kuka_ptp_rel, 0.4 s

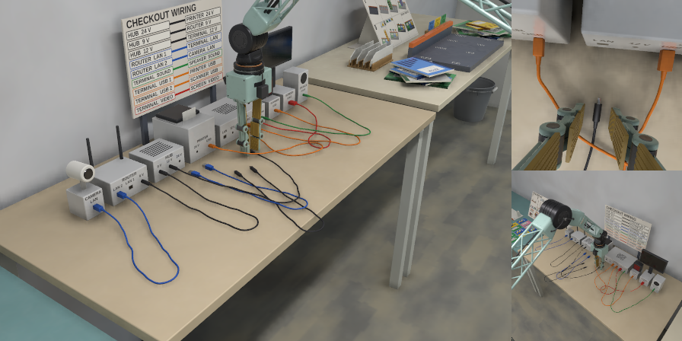R joints -3 59 80 0 41 5, 950 46 827, 0 0 -100, -3 -100 0, 38. Torso joints 162. Base. Camera -14 1279 1567, 54 -70 -47, -80 -60 -1

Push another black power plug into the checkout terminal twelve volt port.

PTP_REL {A1 0.04, A2 0.04, A3 -0.17, A4 0.09, A5 0.30, A6 -0.09}
GRIP(0.0)
